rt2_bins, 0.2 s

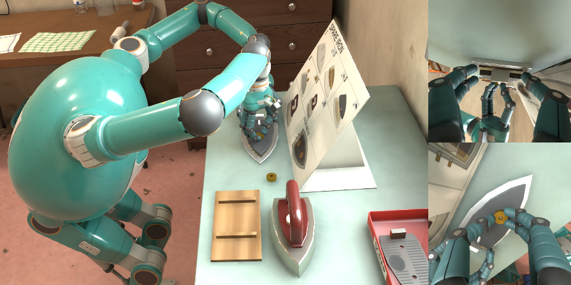R 492 -57 43, 0 0 -100, -76 -65 0, 14, tips 0 -16 145, 12 15 147, -12 15 146. L 491 50 25, -4 -80 -60, 100 -1 -6, 76, tips 0 47 146, 12 -46 146, -12 -46 147. Base. Camera 495 -1163 830, -10 80 -59, 99 5 -9

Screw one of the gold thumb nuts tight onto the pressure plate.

0 128 127 128 128 128 39 255 128 128 128 128 128 128 128 128 128 128 128 128 128 128 128 104 128 128 128 128 127 128 128 128 128 128 128 128
